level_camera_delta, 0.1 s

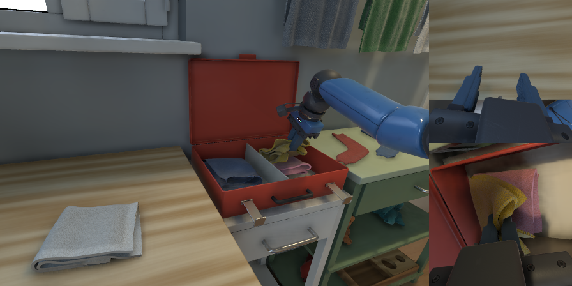R 263 308 705, -13 93 34, 32 36 -88, 9. L -157 223 19, -33 81 49, 95 29 15, 55. Base. Camera 1103, 2 41 91, 100 -5 0

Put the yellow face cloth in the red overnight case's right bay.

R507519483494500498496 L500500500
